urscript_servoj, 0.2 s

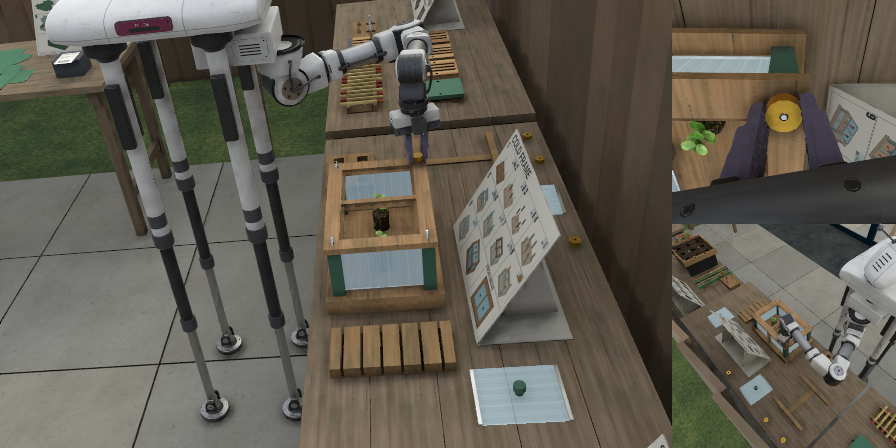R joints -27 95 77 122 80 98 159, 569 -230 189, 1 -1 -100, 97 24 1, 26. Torso joints 613. Base. Camera 519 -1766 1058, -9 82 -56, 99 3 -11
servoj([-0.4640, 1.6527, 1.3357, 2.1337, 1.3900, 1.7111, 2.7731])
rq_move(196)
set_torso([0.613])
set_base([0.000, 0.000, 0.0000])

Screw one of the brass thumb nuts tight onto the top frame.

servoj([-0.4712, 1.6934, 1.3562, 2.1306, 1.3621, 1.6774, 2.2924])
rq_move(170)
set_base([0.000, 0.000, 0.0002])
